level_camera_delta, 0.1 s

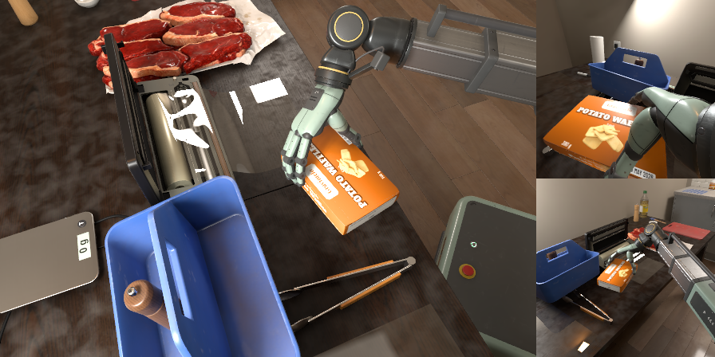R 62 614 454, 24 88 -41, -83 -3 -55, 96, tips 16 -22 118, 21 112 120, 3 111 122, -12 115 117. Camera 765, -6 82 57, 100 8 0

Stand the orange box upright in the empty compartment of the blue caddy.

R482428478495478514500t499520506i499484505m501491501r500497501
